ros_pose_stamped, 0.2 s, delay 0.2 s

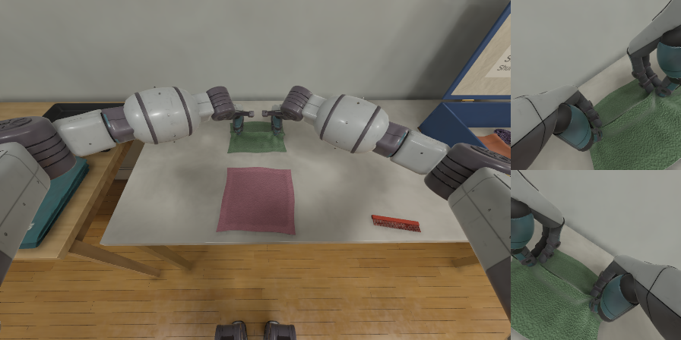R 826 -93 43, 1 4 -100, 100 6 1, 1, tips 23 50 151, 30 72 154, 6 71 154. L 827 75 44, 2 -3 -100, -100 7 -2, 2, tips 23 -51 151, 31 -73 154, 6 -73 154. Base. Head 0 54. Camera 192 0 625, 58 0 -81, 0 -100 0
right_pose: {position: {x: 0.8258, y: -0.0930, z: 0.0431}, orientation: {x: -0.685, y: -0.728, z: -0.019, w: 0.012}}
right_gripper: {position: 0.0012}
right_thumb: {thumb_x: 0.0233, thumb_y: 0.0497, thumb_z: 0.1514}
right_index: {index_x: 0.0301, index_y: 0.0715, index_z: 0.1541}
right_middle: {middle_x: 0.0060, middle_y: 0.0710, middle_z: 0.1536}
left_pose: {position: {x: 0.8271, y: 0.0753, z: 0.0436}, orientation: {x: 0.681, y: -0.732, z: 0.019, w: 0.005}}
left_gripper: {position: 0.0021}
left_thumb: {thumb_x: 0.0231, thumb_y: -0.0505, thumb_z: 0.1514}
left_index: {index_x: 0.0307, index_y: -0.0728, index_z: 0.1541}
left_middle: {middle_x: 0.0056, middle_y: -0.0732, middle_z: 0.1537}
base: {forward: 0.0000, left: 0.0000, turn_left: 0.000}
head: {pan: -0.001, tilt: 0.949}

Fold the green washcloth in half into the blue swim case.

right_pose: {position: {x: 0.8237, y: -0.0935, z: 0.0839}, orientation: {x: -0.685, y: -0.728, z: -0.011, w: 0.018}}
right_gripper: {position: 0.0000}
right_thumb: {thumb_x: 0.0240, thumb_y: 0.0677, thumb_z: 0.1443}
right_index: {index_x: 0.0295, index_y: 0.0577, index_z: 0.1490}
right_middle: {middle_x: 0.0063, middle_y: 0.0652, middle_z: 0.1509}
left_pose: {position: {x: 0.8277, y: 0.0755, z: 0.0871}, orientation: {x: 0.681, y: -0.732, z: 0.014, w: 0.010}}
left_gripper: {position: 0.0000}
left_thumb: {thumb_x: 0.0234, thumb_y: -0.0671, thumb_z: 0.1451}
left_index: {index_x: 0.0298, index_y: -0.0586, index_z: 0.1489}
left_middle: {middle_x: 0.0060, middle_y: -0.0685, middle_z: 0.1515}
base: {forward: 0.0000, left: -0.0001, turn_left: 0.000}
